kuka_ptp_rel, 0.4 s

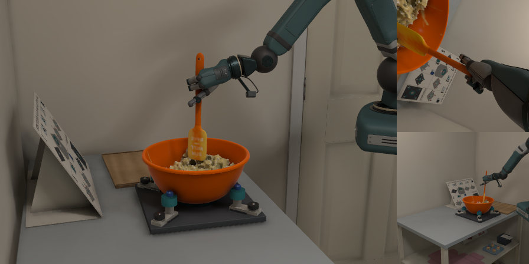R joints -31 20 121 -38 -74, 609 292 310, 93 -12 -35, 16 99 7, 0, tips 64 96 79, 23 46 56, 5 45 53. Torso joints 712. Base. Camera 29 1611 606, 36 -89 -28, -93 -38 0

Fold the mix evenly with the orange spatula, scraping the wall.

PTP_REL {A1 5.16, A2 2.00, A3 -5.90, A4 5.43, A5 1.72}
